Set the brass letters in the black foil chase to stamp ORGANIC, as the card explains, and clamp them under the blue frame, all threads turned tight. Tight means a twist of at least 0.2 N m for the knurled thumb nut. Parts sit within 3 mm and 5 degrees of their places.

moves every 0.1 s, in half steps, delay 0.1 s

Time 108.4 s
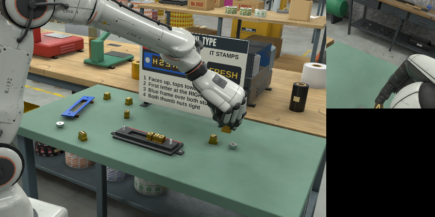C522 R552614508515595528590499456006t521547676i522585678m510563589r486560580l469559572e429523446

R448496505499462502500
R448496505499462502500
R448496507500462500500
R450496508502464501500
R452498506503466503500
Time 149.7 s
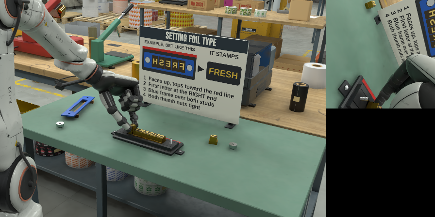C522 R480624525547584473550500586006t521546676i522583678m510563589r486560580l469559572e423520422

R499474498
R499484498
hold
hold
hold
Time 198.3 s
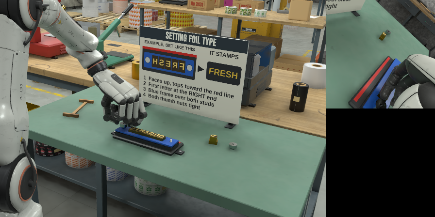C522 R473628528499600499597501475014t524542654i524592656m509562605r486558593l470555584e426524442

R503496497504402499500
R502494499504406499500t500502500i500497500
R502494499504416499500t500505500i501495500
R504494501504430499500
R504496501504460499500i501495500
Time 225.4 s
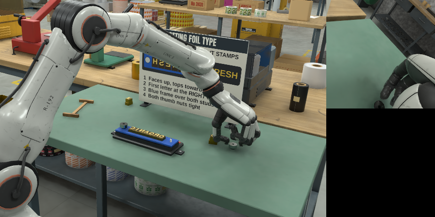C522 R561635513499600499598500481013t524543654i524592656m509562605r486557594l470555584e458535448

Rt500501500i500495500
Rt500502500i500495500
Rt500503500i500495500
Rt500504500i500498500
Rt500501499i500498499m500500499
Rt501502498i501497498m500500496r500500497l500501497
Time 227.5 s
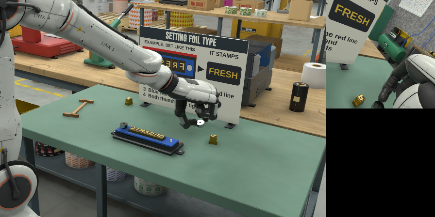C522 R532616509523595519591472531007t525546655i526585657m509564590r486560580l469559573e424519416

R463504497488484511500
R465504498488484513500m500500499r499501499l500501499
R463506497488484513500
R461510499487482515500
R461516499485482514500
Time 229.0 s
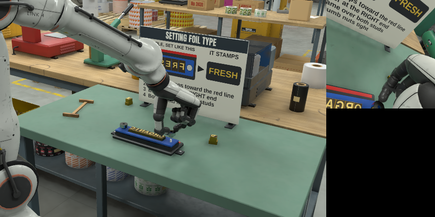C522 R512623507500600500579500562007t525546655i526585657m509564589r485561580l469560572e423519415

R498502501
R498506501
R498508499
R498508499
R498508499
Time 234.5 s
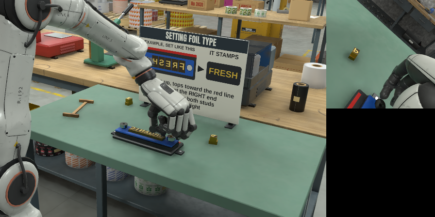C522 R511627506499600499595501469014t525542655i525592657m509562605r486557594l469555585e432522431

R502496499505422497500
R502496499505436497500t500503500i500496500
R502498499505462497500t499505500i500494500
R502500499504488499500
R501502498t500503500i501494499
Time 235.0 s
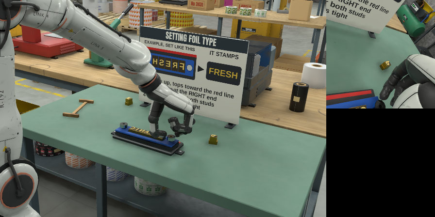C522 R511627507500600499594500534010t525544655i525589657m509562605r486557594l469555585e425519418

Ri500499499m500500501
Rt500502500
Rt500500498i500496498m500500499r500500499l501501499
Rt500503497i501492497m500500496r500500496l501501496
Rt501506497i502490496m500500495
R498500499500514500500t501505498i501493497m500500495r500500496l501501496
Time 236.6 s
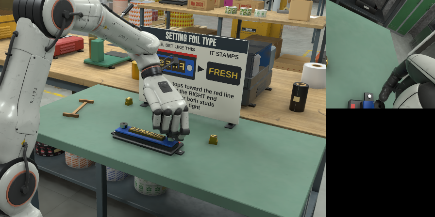C522 R511627507501600501546500411006t525547655i526586657m509563590r486558580l469559573e442529449

R491506502501608504500
R493506504501608504500r499502499
R493506504501610504500
R494506505501606504500
R494504505501598502500
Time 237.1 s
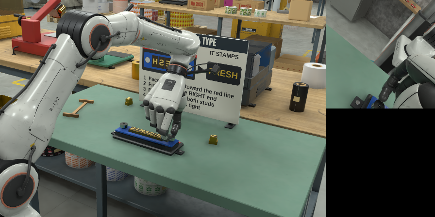C522 R511627507501600500458501409007t526546654i526585657m509564589r486561580l469559572e459542460

R494504505501592502500
R497504503501586502500
R497502503503570503500t499505498i500495498
R495502503504538501500t500501500i500499500
R495502503504512501500t500499500i500501500
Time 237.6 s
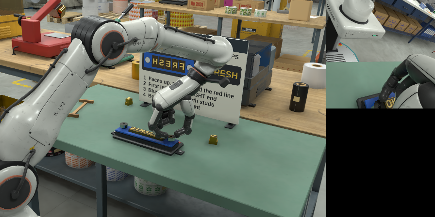C522 R511627508500600498402500479008t525545654i526585656m509564589r485561579l469559572e467543454

R495504503502498501500t500499500i500503500
R496502499502484501500t500498500i500504500
R496500499502456501500t500497500i500503500
R496500499500430500500t500497500i500503500
R494502498498414499500i500503500m500499503r500499502l500499502
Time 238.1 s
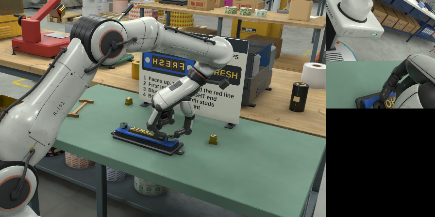C522 R510628508500600500403500476011t526543654i526587656m509564589r485561579l469559572e466543455

R495500496498406499500t499500500i499503500m500499508r501499502l499499502
R495498496499400498500t499501501m500497510r501497508l500497507
R497498497499394498500m500499510r501498505l501499504
R497498495496390499500m500500508r500499504l502498508
R499498496497392497500r500498505
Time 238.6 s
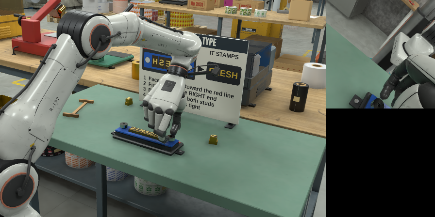C522 R510628507500600502465501406013t525542655i525591656m509561600r486558586l468556578e456540460

R499496496499392498500m500500503l501499505
R501494496499392498500r500499504
R501494496501392498500r499500503
R501496496501392498500r499501502
R501496498501396496500r500501502
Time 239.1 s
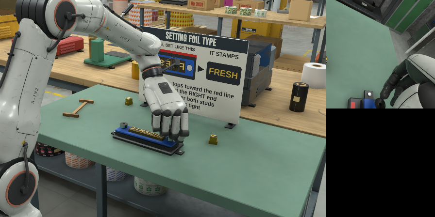C522 R510628507499600500562501422014t525542655i525592656m509561605r486556592l470555584e440527446

R502496499503398497500r500501501
R502494499502402499500
R502494499502408499500t499504500i500496500
R501494498505420497500t499505500
R501496498505436497500t500504500i500495500
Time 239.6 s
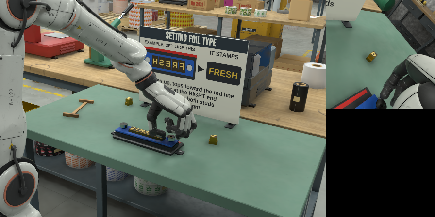C522 R511628507499600498600501496013t525542655i525592656m509561605r486557594l470555584e428520423

R502496499502462499500t500503500i500501500
Ri500501500
Rt500502500i500501500
Rt500499499i500498499
R501498498502500499500t501503498i501494498m500500497r500500497l500500498
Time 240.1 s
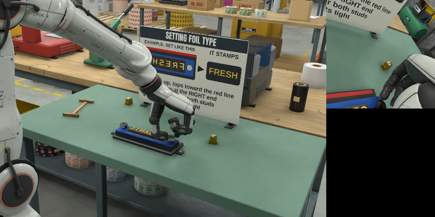C522 R511628507499600499594501535007t524547655i525590657m509561605r486557594l470555584e425519418

Rt501506497i501491497m500499495r500500496l501501496
Rt501508497i501492497r500500496
R498500499500516500500i501492497m500500495r500500496l501501496
R496500499500544500500t501509496m500500495r500500496l501501497
R496502499499566502500r500501496l501501497
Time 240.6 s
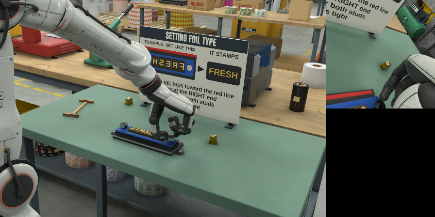C522 R511628507500600500594500533005t524547655i525587656m509561600r486557589l470556580e425519418

R494502498498584501500m500500496r500501496l500501497
R494502498498594501500m500500496r500501496l500501497
R494504498498600501500
R492504498498602501500m500501497r499501497l500501497
R492504500497604503500
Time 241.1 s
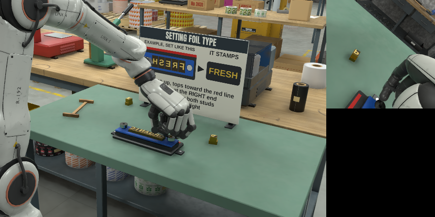C522 R511627507500600501593500462005t525547655i525587656m509561593r486558583l470558575e433522434

R492504500497606503500m500502498r499502498
R494504500499608504500
R493506502499608504500m500502498r500502499
R493506502499608504500
R493506502501608504500
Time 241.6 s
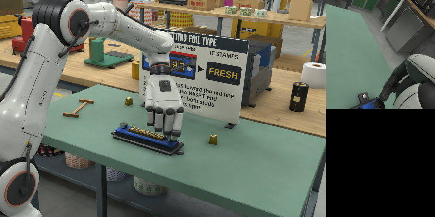C522 R511627507502600500508500400006t526547655i525587656m509563590r486560580l469559573e449535456

R495504503501606504500
R498504501501606504500
R498504501501602502500
R498504501503592503500
R498502499503586503500
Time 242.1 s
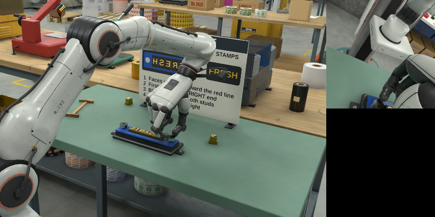C522 R510627508501600499421500439007t525547654i525586655m509564589r486560580l469559573e464545459

R498502499504568501500t500506498i501496499
R496502499504538501500t500501500i500499500
R494502498504512501500t500499500i500501500
R496502499504500501500t500499500i499502500
R496502499502484501500t500498500i499504500
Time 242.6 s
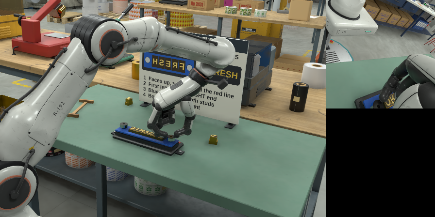C522 R510628508500600499401500484008t525545654i525585655m509564589r486560580l469559573e467542453

R497502497502454501500t500497500i499504500
R494502498500430500500
R494502498500416500500m500499502r500499501l500499501
R494500498498406499500i500501500m500498507r500499502l500499502
R495498496498398499500m500499508r500499502
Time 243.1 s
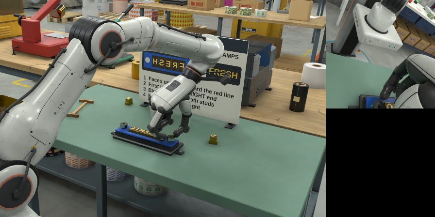C522 R510628508500600501419501441014t525542654i525590656m509564589r486560580l469559573e464544458

R497498497498394499500t500500501i500501501m500500509r500498508l501498507
R497498495499392498500m500500508r500499506l501499505
R497498495499392498500m500499507r500499504
R499496496499392498500m500500503r500500503l500500502
R501496496499392498500m500500503l500500502
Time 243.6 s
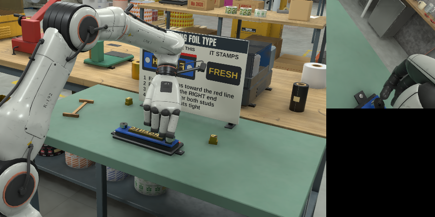C522 R510628507499600501505501400014t525542655i525591657m509562603r486558588l469557579e450535456

R501496496499392498500r500500503l500500502
R501496498501392498500r500500503l500500502
R501496498501396498500r500500503l501500502
R501496496503398497500r500499502
R501496496503400497500l501499501
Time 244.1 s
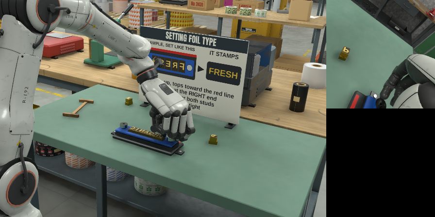C522 R511628507499600499587501451014t525542655i525591657m509562605r486558593l469557583e434523437

R501494498502406499500t499505500i500495500l500499502
R502494499502420499500
R502496499504436499500t500504500i501495500
R501496498504462499500t500503500i500501500
Rl501500500
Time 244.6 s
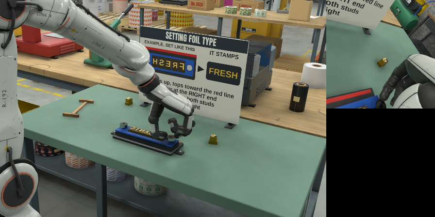C522 R511628507499600498596501529007t524546655i525588657m509562605r486557594l469556585e426520419

R498498499502498499500t500503499
R500500500t500499499i500497499
Rt501502498i501493498m500500497r500501497l500500497
Rt501506497i501491496m500499495r500500496l501500496
Rt501508497i501491496r500500496
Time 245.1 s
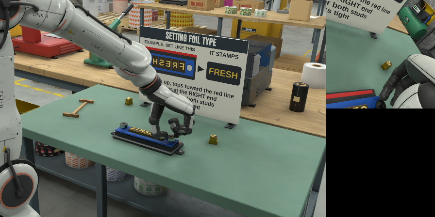C522 R511628507500600500594500535006t524547654i525587657m509562605r486557593l470556584e425519418

R498500499500516500500m500500495r500500496l501501496
R497500497500542500500t501509496m500500495r500500496
R497500497500566500500i502491496r500501496l501501497
R494500498498584499500m500500496r500501496l500501497
R494502498498594501500m500500496r499501496l500501497
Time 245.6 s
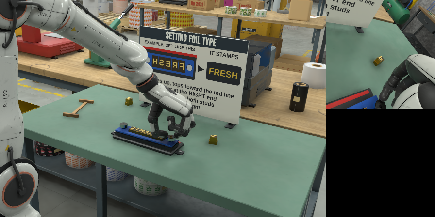C522 R511628507500600501600500507005t524548654i525587657m509561596r486557586l470557578e427520421

R494502498498600501500
R492502498498602501500m500501496r499501497l500501497
R492502500498606501500
R492504500497608503500
R492504500497608503500m500502498r500502498l500501499
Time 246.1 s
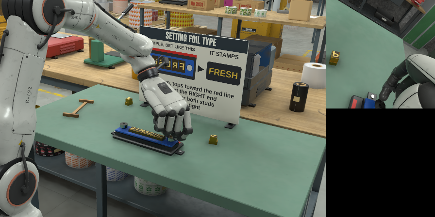C522 R511628507501600501564500423006t525548654i526587657m509562590r486558581l469559574e439526444

R491504502499608504500
R493504502501606504500
R493504502501606504500
R493504502501608504500
R493504502501606504500
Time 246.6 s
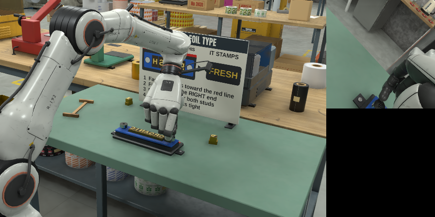C522 R511627507502600500478500402007t526547654i526586656m509564589r486560580l469560573e456540460

R495504503501600502500
R497502503501594502500
R498502501503586503500
R498502501504570501500t500506498i500496498r500501500
R496500501504538501500t500501500i500499500r500500499
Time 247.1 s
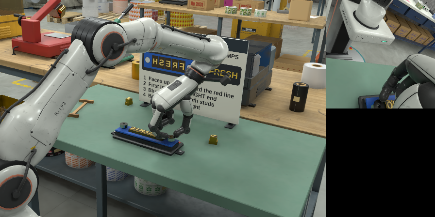C522 R511628508501600498405500468007t525546654i526585656m509564589r486560579l469560573e467544456

Rt500499500i500501500r500499500
Rt500499500i500502500r500499500
R496502499502484501500t500498500i500503500
R494502498502454501500t500497500i500503500r500501500
R494502498502430501500i500503500
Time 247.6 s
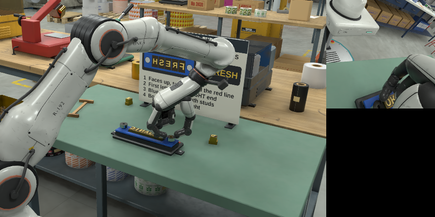C522 R510628508500600499402500483010t526545654i526586656m509564589r486559580l469560573e467543454

R494500498500416500500t500498500
R497500497498406499500
R495498496499398498500t499500500m500499504r500499502l500499502
R495498496499394498500i499501501m500499508r500496505l501497507
R497498495497392497500m500499508r500498508l500498504
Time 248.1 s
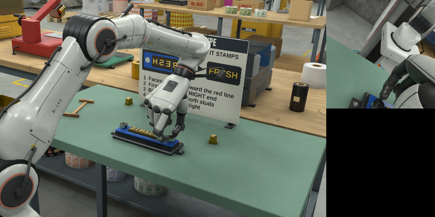C522 R510628508500600502447501415014t526541654i526590656m509564589r486560580l469559573e460542460

R499498496497392497500t499500501m499500509l501497505
R499496496499392498500m499499508r500500504l501498504
R501496496499392498500i500501500m500499507r500500503l501498504
R501496496499394498500m500500503r500500503
R501494496501394498500m500500502r500500503l501500502
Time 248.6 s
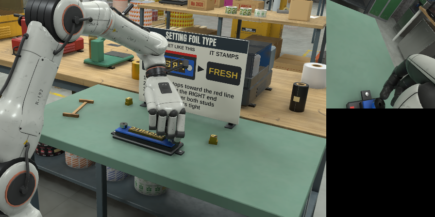C522 R510628507499600500545501411014t524542655i525591657m509562603r486557589l470555581e443530450

R501494498501394498500r499500503l501500502
R501496498501398498500r499500503l500501502
R501496496502402499500
R501496496504408499500t500505500i500495500r500500501
R501494498505420497500
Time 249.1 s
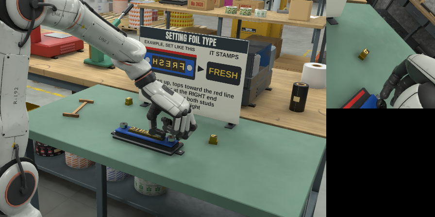C522 R511628507499600498599501488014t524541655i525592657m509562605r486557594l470555584e430521427

R502496499505434497500i500495500
R502496499502462499500t500502500i500500499
Rt500502499
R499498498502498499500t500503500
R499498498t500499499i500498499
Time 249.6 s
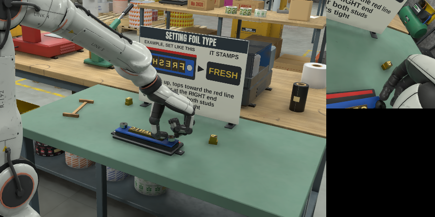C522 R511628507499600499594501535007t524547655i525589656m509562605r486557594l469556584e425520418

Rt501502498i501494498m500500497r500500497l501500498
Rt501506497i501491497m500499495r500500496l501501496
Rt501506498r500500496
R498500499500516500500t500507497i501492497m500500495r500500496l501501496
R498502499500544500500t501508497i502491497m500500495r500500496l501501497
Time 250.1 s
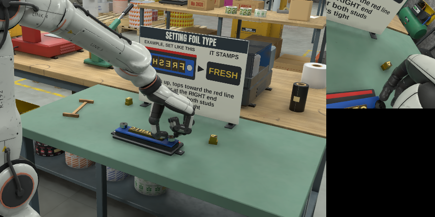C522 R511628507500600500594500535005t524547654i525587656m509561601r486557590l470556581e425519417

R496502499500566500500r500501496l501501497
R494502498498584501500m500500496r500501496l500501497
R494504498498594501500i501491496m500500496r500501496l500501497
R494504498498600501500
R492504498498602501500m500501496r500501496l500501497
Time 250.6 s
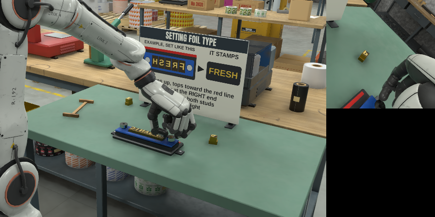C522 R511628507500600501596500471005t525548655i526587656m509561594r486558584l470558576e431521429

R492504500497604503500
R492506500497608503500
R492506500497608503500m500502499r499502499
R491506502499608504500
R493506502501606504500
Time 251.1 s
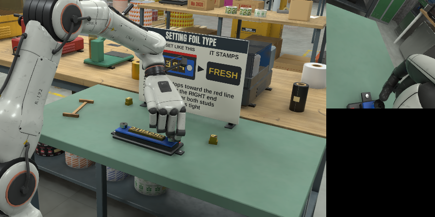C522 R511627507502600500528500404006t526548655i525587656m509563590r486559580l469559573e445532453

R493506502501608504500
R493506502501610504500
R493506502501606504500
R495504503501600504500
R495504503501594502500
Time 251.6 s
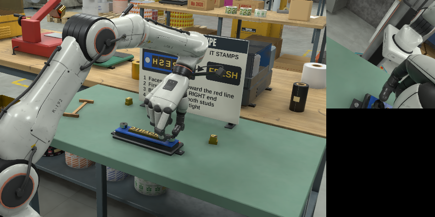C522 R511627507501600499433500425007t526546654i526585656m509564589r486560580l469559573e462544460

R495502503501586502500
R495502503503568503500t499506498i500496498
R495502503504538501500t500501500i500499500
Rt500499500i500501500
R494502500504498501500t500498500i500502500
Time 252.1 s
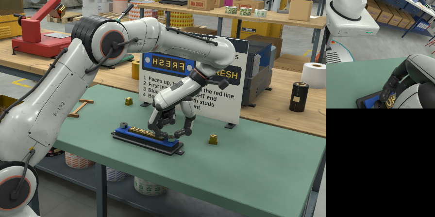C522 R511628508500600498402500483008t526546654i525585656m509564589r486560580l469559573e467543453

R496500499502484501500t500498500i500504500
R496500499502456501500t500498500i500504500
R494500498500430500500t500497500
R494500498500414500500t500499500m500499503r500499502l500499502
R496500499498406499500i499501500m500499505
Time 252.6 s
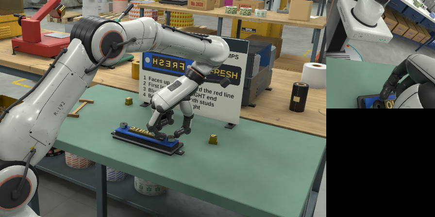C522 R510628508500600501407500463012t526543654i525589656m509564589r486560580l469559573e466544456

R497500497498398499500t499500500m500499508r501498506l500498505
R495500494499394498500i499501501m500499510l500499505
R495498494499392498500i500501501r500499503l500500505
R497496495497390497500m500500503r499500503l500501504
R501496496497392497500m500500503l501500502
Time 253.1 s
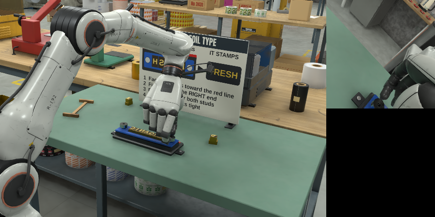C522 R510628507499600501485501401014t525542654i525591656m509562601r486558586l468557579e453538458

R501496496499392498500m500500503r500500503l501500502
R501496496501394498500r500500503
R501496496501392498500m500500502r500500503l500499502
R501494498501394498500r500500503
R501494498502398499500r500500503l501499501
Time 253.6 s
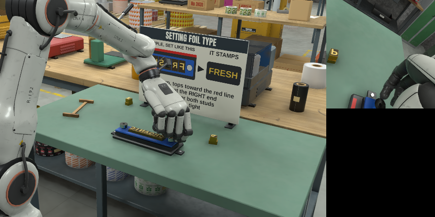C522 R511628506499600500576501436014t525541654i525591657m509562604r486558591l469557583e437525441

R501496498503402497500l501499501
R501496498503408497500t499504500i500495500l501499501
R501496498502420499500t499505500
R502496499504436499500i500495500
R502496499504464499500t500503500i500500499
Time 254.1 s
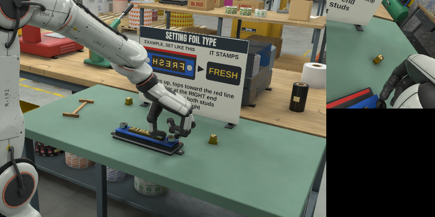C522 R511628507499600498598501519009t524545654i525589657m509562605r486558594l470556585e427520421

R501496498502488499500
R499498498502498499500t500502500
Rt500499500i500497500
Rt501502498i501494498m500500497r500500497l500500497
Rt501504498i501493498m500499495r500500496l501500496
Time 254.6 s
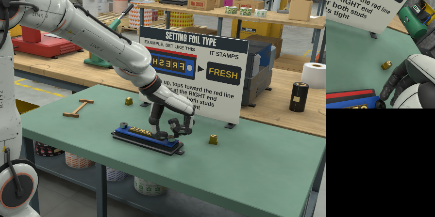C522 R511628507500600500594500535006t524547654i525588656m509562605r486558594l470556585e425519417

Rt500501499i500496498r500500496l501501496
R498500499500514500500t500502499i500497499m500500495r500500496l501501497
R496500499500542500500r500501496l500501497
R496500499500566500500t501504499i501495499m500501497l500501497
R494502498498584499500i501494498m500501497r500501497
